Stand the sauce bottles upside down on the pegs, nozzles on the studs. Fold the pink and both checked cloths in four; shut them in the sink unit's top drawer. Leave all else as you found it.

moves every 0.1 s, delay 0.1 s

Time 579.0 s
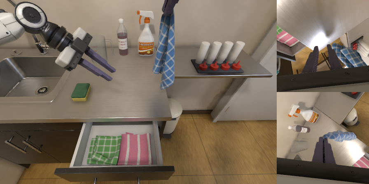C546 R522526362492581559543556429002e586502287 L474576345564576510527465590027e386533278 E500546

hold
hold
hold
hold
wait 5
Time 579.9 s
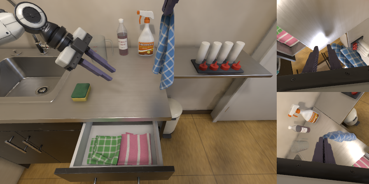C546 R522526362492581559543556429002e586502287 L474576345564576510527465590027e386533278 E500546

hold
hold
hold
hold
R500500499500499500500
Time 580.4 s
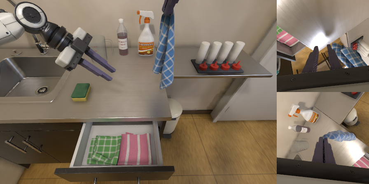C546 R522526362492581559543556429002e586502287 L474576345564576510527465590027e386533278 E500546

R500500498500498500500
R500500498500496500500
R500500497500495500500
R500500496500494500500
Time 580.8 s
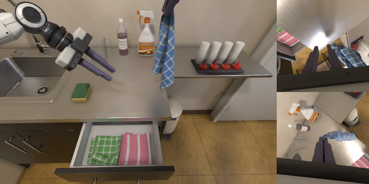C546 R521526361489581558546556431002e587503287 L474576345564576510527465590027e386533278 E500546

R500500495500493500500
R500501494500492500500e510501496
R500501494500490500500
R500500493500489500500
